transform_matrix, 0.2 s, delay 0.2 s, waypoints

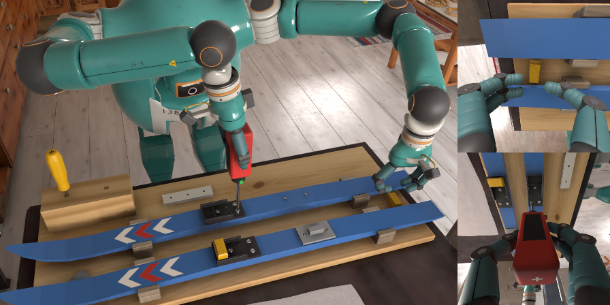R 515 38 231, -2 19 -98, -100 -1 2, 35, tips 0 -26 145, 12 26 146, -12 26 147. L 549 406 63, -1 0 -100, -5 -100 0, 29, tips 0 24 130, 12 -22 131, -12 -23 131. Base. Camera 1081 -134 740, -73 20 -65, 26 96 -1
right matrix: 0.005 -1.000 -0.019 0.515 -0.982 -0.009 0.189 0.038 -0.189 0.017 -0.982 0.231; gripper: 0.035; thumb: 0.000 -0.026 0.145; index: 0.012 0.026 0.146; middle: -0.012 0.026 0.147
left matrix: 0.999 -0.048 -0.006 0.549 -0.048 -0.999 -0.002 0.406 -0.006 0.002 -1.000 0.063; gripper: 0.029; thumb: 0.000 0.024 0.130; index: 0.012 -0.022 0.131; middle: -0.012 -0.023 0.131
base: 0.000 0.000 0.000

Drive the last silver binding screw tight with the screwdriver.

right matrix: 0.005 -1.000 -0.016 0.516 -0.984 -0.008 0.178 0.036 -0.178 0.015 -0.984 0.221; gripper: 0.021; thumb: 0.000 0.010 0.127; index: 0.012 -0.003 0.135; middle: -0.012 -0.004 0.135
left matrix: 0.999 -0.048 -0.006 0.550 -0.048 -0.999 -0.002 0.406 -0.006 0.002 -1.000 0.064; gripper: 0.030; thumb: 0.000 0.025 0.130; index: 0.012 -0.023 0.131; middle: -0.012 -0.022 0.131
base: 0.001 -0.001 0.000
